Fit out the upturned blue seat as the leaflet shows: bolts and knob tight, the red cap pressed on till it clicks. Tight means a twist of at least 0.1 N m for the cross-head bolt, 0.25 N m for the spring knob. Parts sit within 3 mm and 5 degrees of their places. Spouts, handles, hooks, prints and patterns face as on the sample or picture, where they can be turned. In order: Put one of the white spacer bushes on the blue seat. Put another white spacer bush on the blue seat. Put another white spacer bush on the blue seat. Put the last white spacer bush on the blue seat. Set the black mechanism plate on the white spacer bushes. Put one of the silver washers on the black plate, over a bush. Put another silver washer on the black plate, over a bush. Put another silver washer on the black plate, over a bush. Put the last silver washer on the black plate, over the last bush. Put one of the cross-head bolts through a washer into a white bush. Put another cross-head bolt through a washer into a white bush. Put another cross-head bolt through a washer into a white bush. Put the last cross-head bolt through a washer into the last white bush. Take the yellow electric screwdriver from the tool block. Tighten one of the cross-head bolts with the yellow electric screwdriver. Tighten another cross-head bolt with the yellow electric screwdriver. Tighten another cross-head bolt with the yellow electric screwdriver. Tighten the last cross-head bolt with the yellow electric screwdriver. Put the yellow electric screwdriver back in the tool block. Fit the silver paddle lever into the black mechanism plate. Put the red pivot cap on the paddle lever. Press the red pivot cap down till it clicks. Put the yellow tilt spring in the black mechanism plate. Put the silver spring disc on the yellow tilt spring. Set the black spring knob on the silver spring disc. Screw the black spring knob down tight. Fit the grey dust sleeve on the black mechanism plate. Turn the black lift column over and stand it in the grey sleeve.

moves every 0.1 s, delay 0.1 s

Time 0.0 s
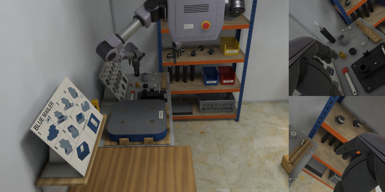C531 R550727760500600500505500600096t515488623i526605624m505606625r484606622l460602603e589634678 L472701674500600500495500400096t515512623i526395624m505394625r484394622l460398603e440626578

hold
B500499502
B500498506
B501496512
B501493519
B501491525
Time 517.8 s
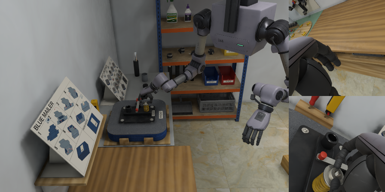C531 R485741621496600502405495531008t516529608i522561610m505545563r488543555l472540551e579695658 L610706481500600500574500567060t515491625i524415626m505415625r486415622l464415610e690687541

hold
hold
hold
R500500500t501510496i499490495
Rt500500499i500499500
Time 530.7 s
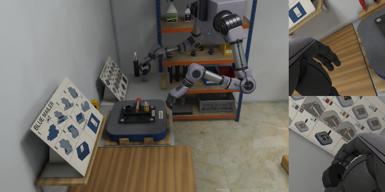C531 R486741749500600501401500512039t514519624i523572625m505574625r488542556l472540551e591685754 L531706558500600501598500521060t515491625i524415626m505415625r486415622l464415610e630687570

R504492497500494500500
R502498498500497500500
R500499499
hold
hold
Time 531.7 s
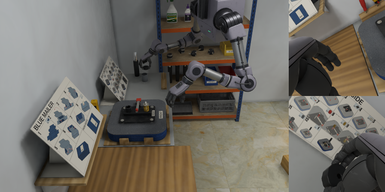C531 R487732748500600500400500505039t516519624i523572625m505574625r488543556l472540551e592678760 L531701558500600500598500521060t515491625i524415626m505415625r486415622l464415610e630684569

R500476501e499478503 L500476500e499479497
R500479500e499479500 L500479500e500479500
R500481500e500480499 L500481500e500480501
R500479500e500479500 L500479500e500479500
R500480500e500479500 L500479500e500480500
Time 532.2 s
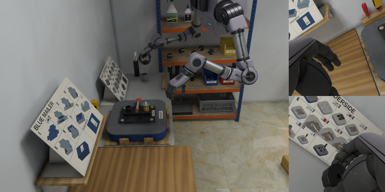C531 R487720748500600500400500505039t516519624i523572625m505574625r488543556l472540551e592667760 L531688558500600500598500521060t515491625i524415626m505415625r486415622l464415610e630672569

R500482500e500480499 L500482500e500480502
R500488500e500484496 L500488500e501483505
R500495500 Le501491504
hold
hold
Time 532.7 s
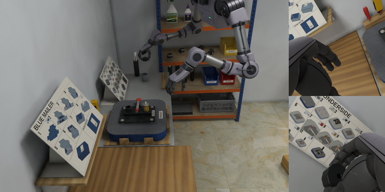C531 R487714748500600500400500505039t516519624i523572625m505574625r488543556l472540551e592658759 L531682558500600501598500521060t515491625i524415626m505415625r486415622l464415610e630663570

hold
hold
B500502502
B501507510
B502517523
B503528538
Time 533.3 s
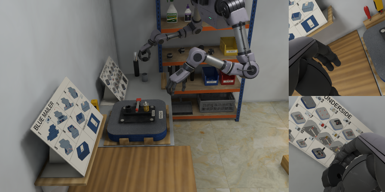C531 R486714746500600500400500504039t516519624i523572625m505574625r488543556l472540551e591658758 L532682557500600501598500522060t515491625i524415626m505415625r486415622l464415610e631664569

Rt502531491i499485496 B504537551
B504544561
B504549569
B504553573
B504554574
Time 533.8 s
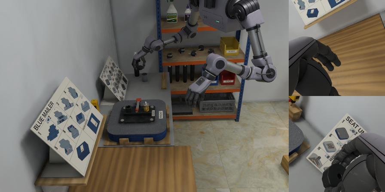C531 R475714701500600500401500485039t514519624i523572625m505574625r488543556l472540551e576658733 L557682524500600501592500540060t515491625i524415626m505415625r486415622l464415610e652663555

B504551570
B503546565
B503540556
B503533546
B502524534
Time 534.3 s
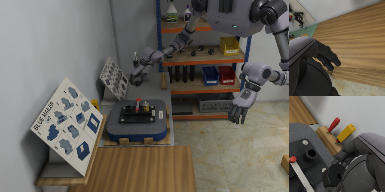C531 R474714639500600500408500461039t514519624i523572625m505574625r488543556l472540551e563658696 L598682489500600500579500562060t515491625i524415626m505415625r486415622l464415610e682663543

B501513519
Rt504532491
hold
hold
hold
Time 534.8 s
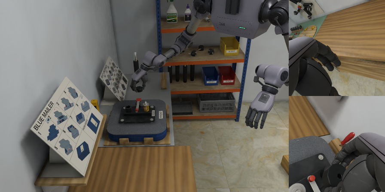C531 R477714624500600500411500454039t514519624i523572625m505574625r488543556l472540551e562658686 L610682482500600500574500567060t515491625i524415626m505415625r486415622l464415610e690663541

hold
hold
R503500500500497500500
R506500499500493500500
R508500499500489500500
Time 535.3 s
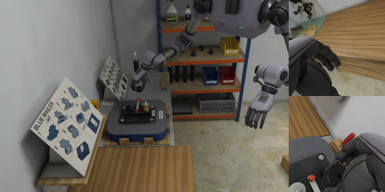C531 R477714624500600500412500452039t514519624i523572625m505574625r488543556l472540551e562658687 L610682482500600500574500567060t515491625i524415626m505415625r486415622l464415610e690664542

R510501499500487500500
R510506499500487500500t505532491
R509513499500488499500
R505521499500493499500
R502525500500497500500
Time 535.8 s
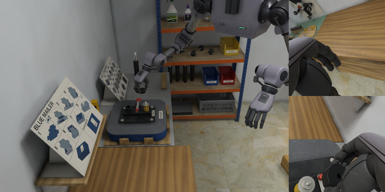C531 R482718623500600500425500434039t515519624i523572625m505574625r488543556l472540551e562656690 L610682482500600500574500567060t515491625i524415626m505415625r486415622l464415610e690664541

R501521500
R500513500
R499507500
hold
hold
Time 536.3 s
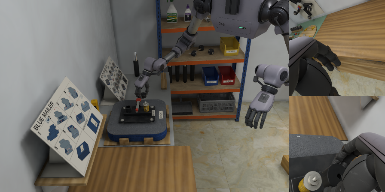C531 R482726623500600500426500433039t516519624i523572625m505574625r488543556l472540551e564659685 L610682482500600500574500567060t515491625i524415626m505415625r486415622l464415610e690664542

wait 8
R500500501
hold
hold
hold
R502501498
R504502495
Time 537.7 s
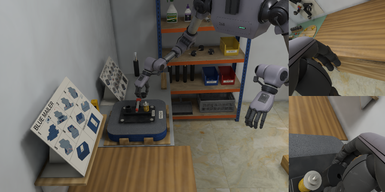C531 R482726623500600500426500433039t516519624i523572625m505574625r488543556l472540551e564659685 L610682482500600500574500567060t515491625i524415626m505415625r486415622l464415610e690664541

R506504493
R506505492
R507506492t503532490
R506505493
R503505496
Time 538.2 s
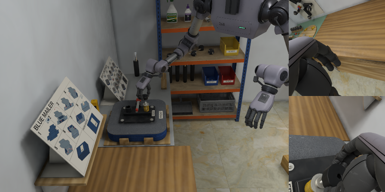C531 R485728620500600500426500433039t516519624i523572625m505574625r488543556l472540551e568662681 L610682482500600500574500567060t515491625i524415626m505415625r486415622l464415610e690664542

R501504499
R500503500
hold
hold
hold
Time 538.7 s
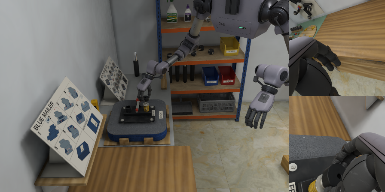C531 R486730619500600500426500433039t515519624i523572625m505574625r488543556l472540551e569663679 L610682482500600500574500567060t515491625i524415626m505415625r486415622l464415610e690664541

hold
R500501500
R500503500
R500503500
R500502500
R500502500
R500503500
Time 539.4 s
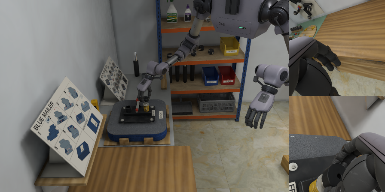C531 R486731619500600500426500433039t515519624i523572625m505574625r488543556l472540551e569663679 L610682482500600500574500567060t515491625i524415626m505415625r486415622l464415610e690664541

R500503500
R500500500
hold
hold
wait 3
R499497501
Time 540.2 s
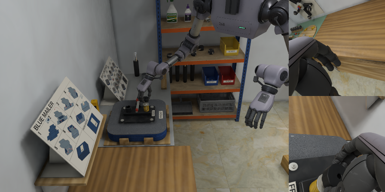C531 R486732619500600500426500433039t515519624i523572625m505574625r488543556l472540551e569664679 L610682482500600500574500567060t515491625i524415626m505415625r486415622l464415610e690664541

R499494501
R498491502t502531491
R498489503
R495490505
R493491507
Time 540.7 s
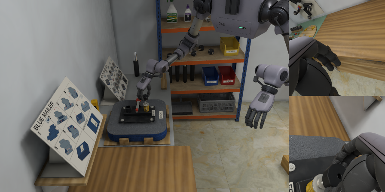C531 R485728620500600500426500433039t514519624i523572625m505574625r488543556l472540551e568662681 L610682482500600500574500567060t515491625i524415626m505415625r486415622l464415610e690664541

R492493508
R493495508
R496500505
R499502502
R501503500
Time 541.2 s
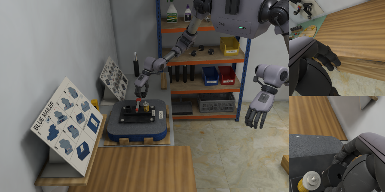C531 R482725623500600500426500433039t514519624i523572625m505574625r488543556l472540551e564659686 L610682482500600500574500567060t515491625i524415626m505415625r486415622l464415610e690663541

R500501500
hold
Rt504531491
hold
hold
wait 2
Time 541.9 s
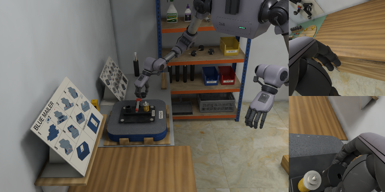C531 R482726624500600500426500433039t514519624i523572625m505574625r488543556l472540551e564659685 L610682482500600500574500567060t515491625i524415626m505415625r486415622l464415610e690664541

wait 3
R501500499
hold
hold
Rt505531491
hold
hold
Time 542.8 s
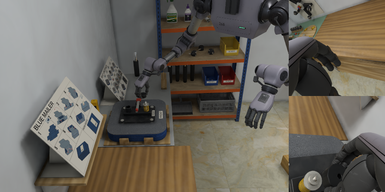C531 R482726623500600500426500433039t515519624i523572625m505574625r488543556l472540551e565659685 L610682482500600500574500567060t515491625i524415626m505415625r486415622l464415610e690664541

R502501498
R504503495
R506504493
R507504493
R507505493
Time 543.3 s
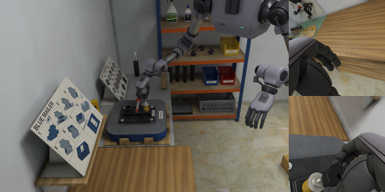C531 R484727621500600500426500433039t516519624i523572625m505574625r488543556l472540551e566661683 L610682482500600500574500567060t515491625i524415626m505415625r486415622l464415610e690664541

R505506493
R503506495
R501504499
hold
hold
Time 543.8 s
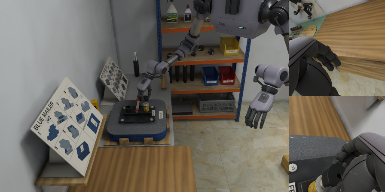C531 R486730619500600500426500433039t516519624i523572625m505574625r488543556l472540551e569663680 L610682482500600500574500567060t515491625i524415626m505415625r486415622l464415610e690664542

R500500500
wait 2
R500501500t502531491
R500503500
R500503500
R500502500
R500502500
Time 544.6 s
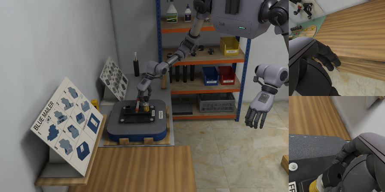C531 R486731619500600500426500433039t515519624i523572625m505574625r488543556l472540551e569663679 L610682482500600500574500567060t515491625i524415626m505415625r486415622l464415610e690664541

R500503500
R500503500
R500503500
R500503500
R500503500
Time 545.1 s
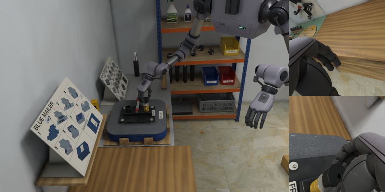C531 R486733619500600500426500433039t515519624i523572625m505574625r488543556l472540551e569664678 L610682482500600500574500567060t515491625i524415626m505415625r486415622l464415610e690664541

hold
hold
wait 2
R499500500500504500500
R499501500500509500500
R499501499500517500500
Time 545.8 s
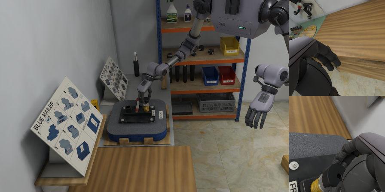C531 R486733619500600500425500433039t515519624i523572625m505574625r488543556l472540551e570664678 L610682482500600500574500567060t515491625i524415626m505415625r486415622l464415610e690664541

R498501500500526500500
R498501500500537500500
R498501499500545500500
R497501499500550500500
R497501500501551500500
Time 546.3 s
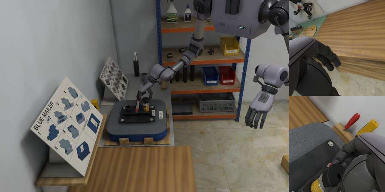C531 R485733619500600499401500484039t515519624i523572625m505574625r488543556l472540551e577669666 L610682482500600500574500567060t515491625i524415626m505415625r486415622l464415610e690664542

R497501500501551500500t505532491i499486497
R497501501501552500500
R498501501501551500500
R498501501501551500500
R498501501500551500500
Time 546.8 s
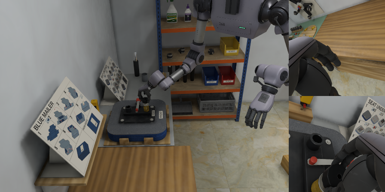C531 R484733619500600499428500569039t515519624i523572625m505573625r488543556l472540551e572672644 L610682482500600500574500567060t515491625i524415626m505415625r486415622l464415610e690664542

R498501501500551500500
R499501502500551499500
R499501502500550499500
R499500501501544499500
R499500501501536499500
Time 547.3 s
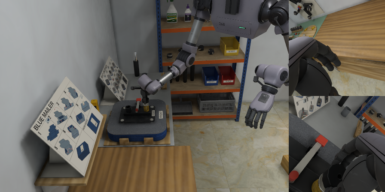C531 R484734620499600499512501599039t514519624i523572625m505574625r488543556l472540551e553666629 L610682482500600500574500567060t515491625i524415626m505415625r486415622l464415610e690664542

R499500500500521500500
R499500500
hold
hold
R499501500500501500500t505524494i499489497m500488496
R500501500499502500500t502508499i500496499m500496499
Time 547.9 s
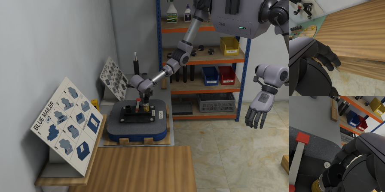C531 R484733620500600500544500590039t514519624i523572625m505574625r488543556l472540551e545662626 L610682482500600500574500567060t515491625i524415626m505415625r486415622l464415610e690664541

R500501500499500500500t500499500i500501500m500501500
R499501500500495500500
R499501500500486500500i500501500
R499501499500475500500t500499500m500501500
R500500499500462500500t500497500i500503500m500502500
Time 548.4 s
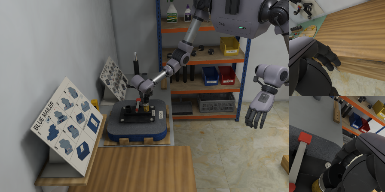C531 R484734620500600500536500593043t514517624i523574625m505576625r488543556l472540551e547663627 L610682482500600500574500567060t515491625i524415626m505415625r486415622l464415610e690664541

R501500498500452500500t500494500i501506500m500506500r500499503l500499502
R501501498500447500500i501507500m500507500r500497506l500499504
R501501498500446500500t500497500m500504500r500497507l500499505
R501500498500446501500i500502500m500500499r500498506l500499505
R502500499500446501500t500501500m500498500r500500504l500499504
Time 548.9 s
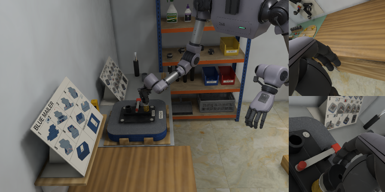C531 R484734619501600500452500588056t514511624i524581625m505583625r489541561l473539554e566671637 L610682482500600500574500567060t515491625i524415626m505415625r486415622l464415610e690664541

R502500499499445500500r500500503l500499503
R502500499499446500500l500499502
R502500500499445501500
R502500500499446500500l500500501
R502499501499445500500
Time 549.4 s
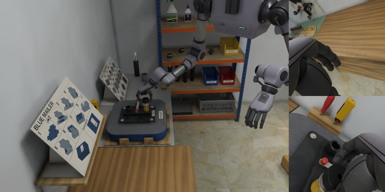C531 R485734619500600501400500507054t515512624i524581625m505581625r489540566l473537559e577671660 L610682482500600500574500567060t515491625i524415626m505415625r486415622l464415610e690663541

R501499501498445500500
R501499501498447500500
R501499501499447499500
R501499501499448499500
R501499501499447499500
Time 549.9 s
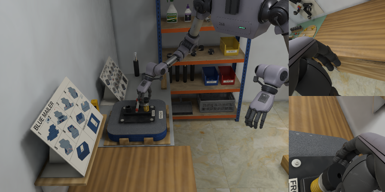C531 R486734619500600501440501420054t515512624i524581625m505581625r489540566l473538560e565662680 L610682482500600500574500567060t515491625i524415626m505415625r486415622l464415610e690663541

R500499501499447499500
R500498501499446499500
R499498502499446498500
R499499501500446498500
R499499500500445499500
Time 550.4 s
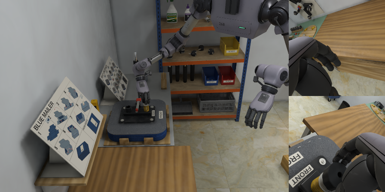C531 R486734621499600501533501406054t515512624i524581625m505581625r489540566l473538560e544658673 L610682482500600500574500567060t515491625i524415626m505415625r486415622l464415610e690664542

R499498500500445499500
R499498501501445499500
R499499500501445499500
R500499499502452499500
R500498499502462499500
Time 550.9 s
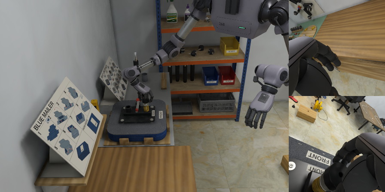C531 R485734621498600499595501469054t515512624i524581625m505581625r489540566l473538560e532656643 L610682482500600500574500567060t515491625i524415626m505415625r486415622l464415610e690664542

R500499500501474499500
R500499500501486499500
R500499500501494500500
R500500499
hold
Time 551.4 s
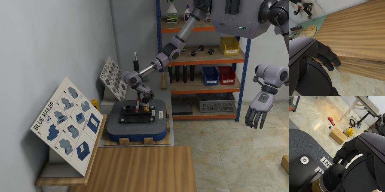C531 R485734621500600500598500520054t515512624i524581625m505581625r489540566l473538560e532655633 L610682482500600500574500567060t515491625i524415626m505415625r486415622l464415610e690664542

hold
Rt500501500i500499500m500499500
Rt500505500i500495500m500495500
R500500500500501500500m500495500
R500500500500502500500t500505500i500495500m500495500
R500500501500506500500t500504500i500495500m500495500
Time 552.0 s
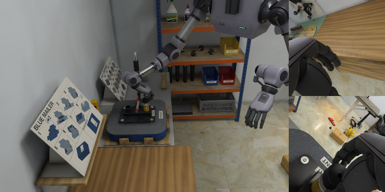C531 R485734621500600500598500520047t515516624i523578625m505577625r489540566l473538560e532655632 L610682482500600500574500567060t515491625i524415626m505415625r486415622l464415610e690664541

R500500500500513500500t500504500i500495500m500500499
R501500500500524500500t501499500i500495500
R501500500500533500500t501506499i500498500m500496499
R501500500500543500500t502518497i499493499m500489498r500500498l500500498
R501500499499551500500t503529492i499487497m500484496r500500497
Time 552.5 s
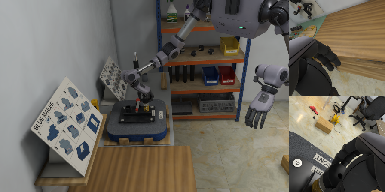C531 R486734621500600501599500487042t515517624i523573625m505576625r489540566l473538560e531656640 L610682482500600500574500567060t515491625i524415626m505415625r486415622l464415610e690663541

R501500499499553500500t503530491i499485496m500484495l500500497
R501500498499554500500t502531491i499483496m500482495r500500497
R501500498499554501500t502530491r500500497l500500498
R500500497499553501500l500500498
R499500497499554501500r500500497l500500498
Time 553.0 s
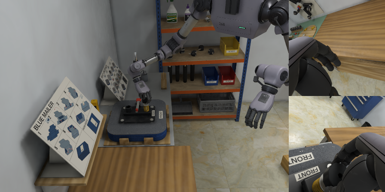C531 R487734620500600501546501411038t515520624i523572625m505575625r489540561l473538556e541658668 L610682482500600501574500567060t515491625i524415626m505415625r486415622l464415610e690663541

R499500498499554501500
R498500498499552501500i499485496r500501497l500501498
R498500498500550501500
R497500498500551501500
R497500499500550501500r500501499l500501498
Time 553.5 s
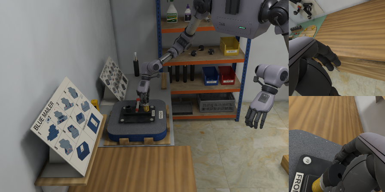C531 R487734619501600500452501412038t515520624i523572625m505574625r488541557l473539553e561660681 L610682482500600500574500567060t515491625i524415626m505415625r486415622l464415610e690664541

R497500499500552501500
R497500499501554501500
R497500500501554501500r500501499l500501499
R497500501501554501500
R497500501501553500500
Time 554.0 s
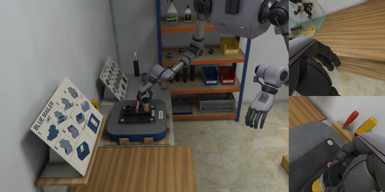C531 R486734618501600499402501479038t515520624i523571625m505574625r488542556l472539551e577669665 L610682482500600500574500567060t515491625i524415626m505415625r486415622l464415610e690664542

R497500502501554500500
R497500502501553500500
R498500502501553500500
R498500503501554500500
R499500503501554500500
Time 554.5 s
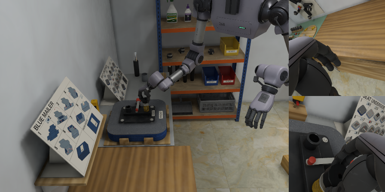C531 R484734619500600499435501576038t514519624i523571625m505574625r488543556l472540551e570672642 L610682482500600500574500567060t515491625i524415626m505415625r486415622l464415610e690664542

R500500503501552499500
R500500503500552499500
R500500502500547499500
R501500502500539499500
R501499501500523500500
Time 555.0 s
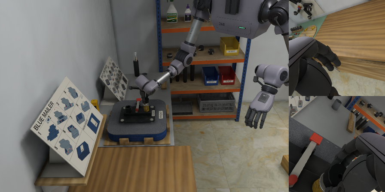C531 R484734620500600500525500597038t514520624i523571625m505574625r488543556l472540551e549665628 L610682482500600500574500567060t515491625i524415626m505415625r486415622l464415610e690664542

Rt504526493i499489497m500485495
Rt503523495i499491498m500487496
Rt503526493i499489497m500486495
R500500500500500500500t502519496i499492499m500489497
R500500500500501500500t501508499i500496500m500495499
